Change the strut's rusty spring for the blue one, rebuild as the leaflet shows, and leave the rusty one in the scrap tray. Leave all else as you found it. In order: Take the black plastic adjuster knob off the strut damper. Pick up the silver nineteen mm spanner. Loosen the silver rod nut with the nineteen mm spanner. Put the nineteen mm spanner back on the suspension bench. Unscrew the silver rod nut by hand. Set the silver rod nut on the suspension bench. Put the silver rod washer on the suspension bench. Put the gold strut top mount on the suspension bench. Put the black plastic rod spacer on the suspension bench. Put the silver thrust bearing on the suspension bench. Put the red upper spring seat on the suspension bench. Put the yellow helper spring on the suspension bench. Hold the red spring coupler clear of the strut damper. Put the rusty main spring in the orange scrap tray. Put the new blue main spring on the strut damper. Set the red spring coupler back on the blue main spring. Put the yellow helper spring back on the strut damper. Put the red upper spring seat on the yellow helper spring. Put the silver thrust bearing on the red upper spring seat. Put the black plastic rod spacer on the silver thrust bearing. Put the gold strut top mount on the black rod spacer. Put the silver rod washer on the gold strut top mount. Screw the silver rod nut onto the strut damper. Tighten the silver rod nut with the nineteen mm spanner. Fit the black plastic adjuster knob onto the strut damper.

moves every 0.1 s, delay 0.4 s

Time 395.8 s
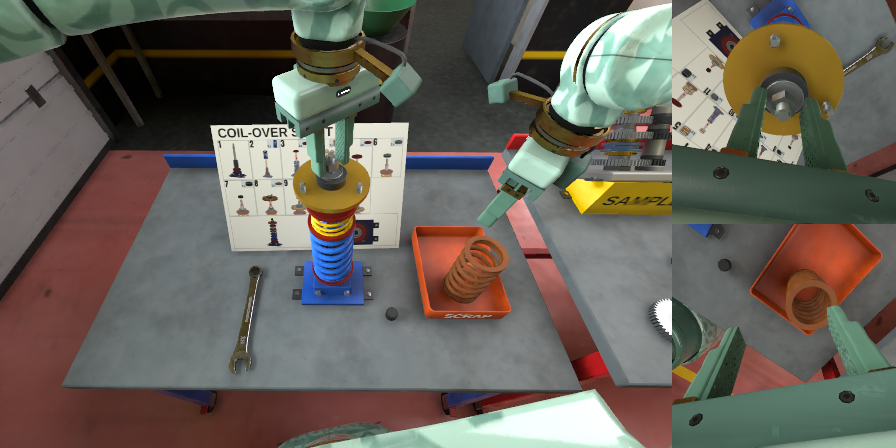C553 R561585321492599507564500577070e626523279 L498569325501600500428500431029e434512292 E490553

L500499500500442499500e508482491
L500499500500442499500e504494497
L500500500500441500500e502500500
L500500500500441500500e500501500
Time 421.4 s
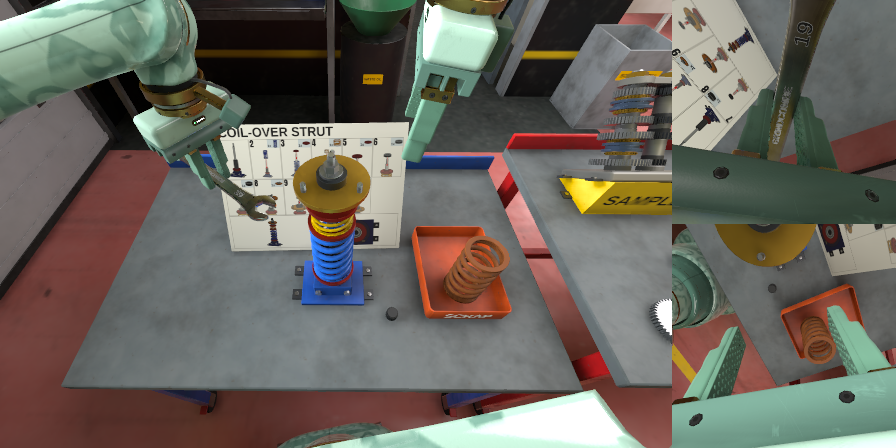C553 R523553320490599502519500598070e597498296 L453580333500600500440500420019e401533285 E490553

L521499497500500500500
L513501497
hold
hold
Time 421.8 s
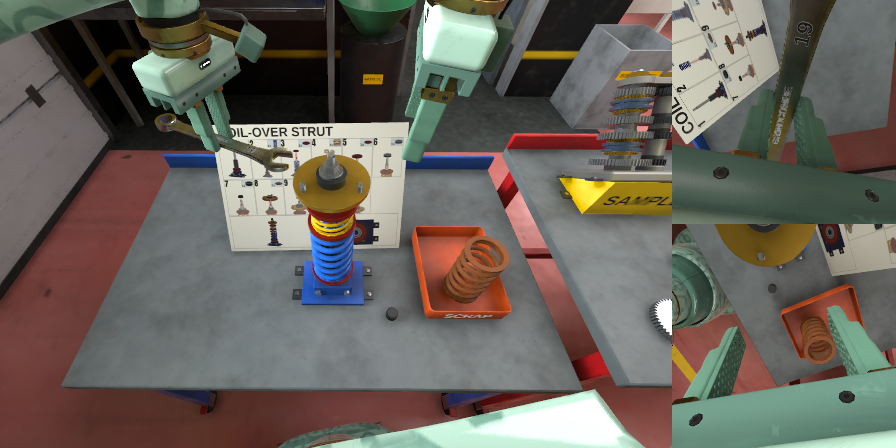C553 R523553320490599502519500598070e597498297 L459568338500600500457500410019e408523288 E490553

hold
L502499499
L507499499
L512499498500501499500
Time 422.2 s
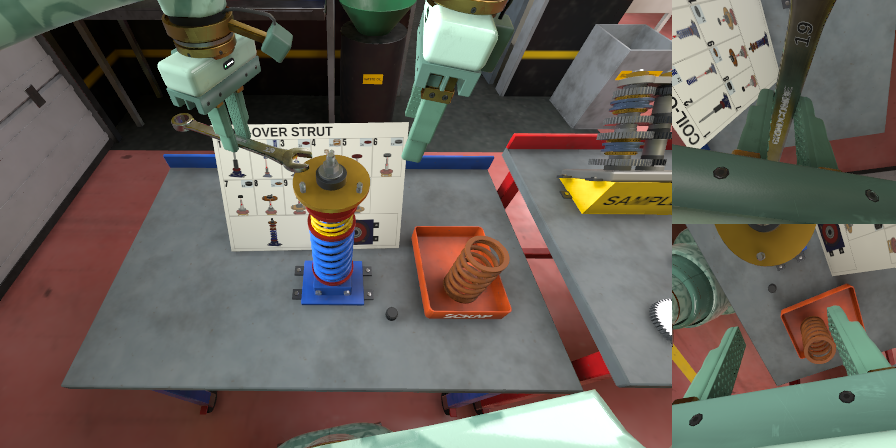C553 R523553320490599502519500598070e597498296 L464569337499600500457500410019e412522289 E490553

L513499497
L513499497
L512499497
L512499497
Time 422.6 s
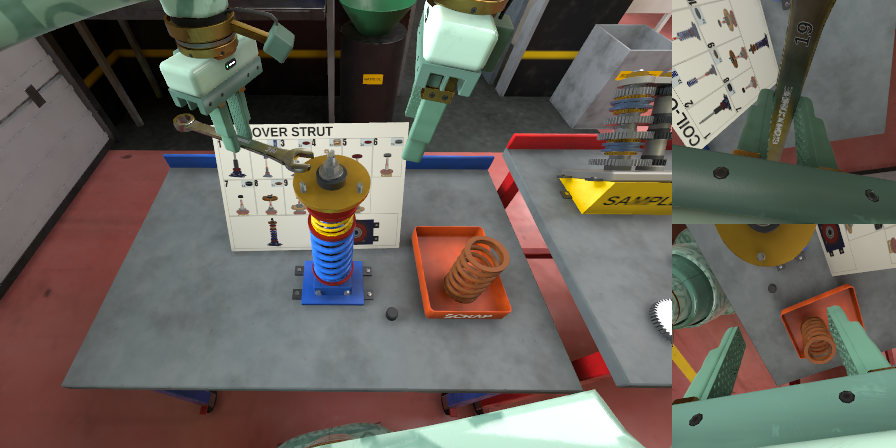C553 R523553320490599502519500598070e597498296 L466569337500600500457500410019e413522290 E490553

L512499497
L510499497
L506499498
hold
